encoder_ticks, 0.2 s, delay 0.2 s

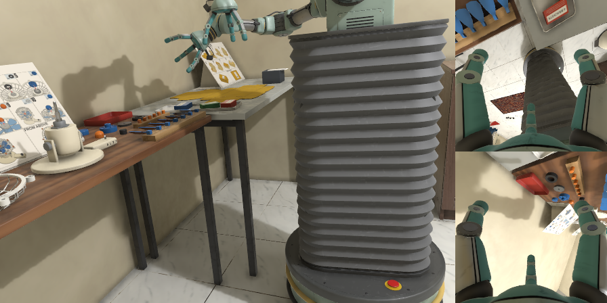R joints 71 49 -70 93 74 -42 -52, 700 -205 986, 75 46 -47, -44 88 17, 142, tips 0 -82 147, 71 41 147, -71 41 147. L joints 110 3 -94 88 -104 107 -40, 447 -71 1036, 0 0 -100, 0 -100 0, 142, tips 0 82 147, 71 -41 147, -71 -41 147. Torso joints 325. Base. Camera 107 1210 1029, 27 -91 -30, -96 -26 -10
2859,2603,1257,3108,2891,1571,1462,142,0,-82,147,71,41,147,-71,41,147,3299,2080,983,3047,862,3267,1592,142,0,82,147,71,-41,147,-71,-41,147,325,0,0,2048

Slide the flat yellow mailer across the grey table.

2860,2580,1307,3087,2812,1400,1413,142,0,-82,147,71,41,147,-71,41,147,3299,2080,983,3047,862,3266,1593,142,0,82,147,71,-41,147,-71,-41,147,325,0,0,2048
